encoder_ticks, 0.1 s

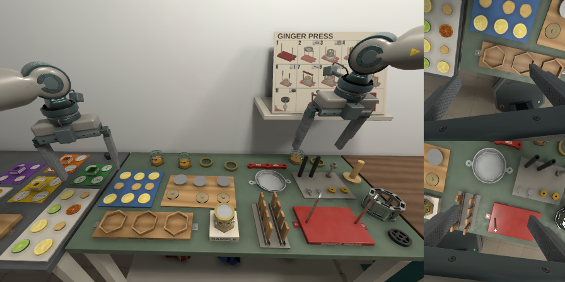R joints 5 125 0 120 -62 70 -138, 442 -485 314, 16 -3 -99, -28 -96 -2, 128. L joints 108 34 -95 95 105 -94 60, 622 178 259, 0 0 -100, 0 -100 0, 128. Torso joints 711. Base. Head -20 32. Camera 139 -31 607, 79 -28 -54, -34 -94 0
2101,3473,2047,3409,1341,2843,481,128,3278,2439,963,3129,3243,982,2736,128,711,0,0,2048,1825,2417

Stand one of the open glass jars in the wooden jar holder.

2185,3448,1964,3407,1318,2848,481,128,3278,2439,963,3129,3242,982,2736,128,711,0,0,2048,1825,2417
